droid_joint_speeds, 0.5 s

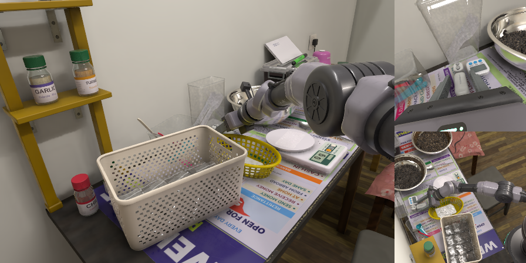R joints 58 82 33 44 31 -75, 551 -650 35, 67 -39 -63, -51 -86 0, 54. Torso joints 27. Camera 234 108 433, 44 -79 -44, -89 -46 -6

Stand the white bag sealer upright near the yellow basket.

[0.00, 0.00, 0.00, -0.01, 0.00, 0.01, 0.76, 0.000]
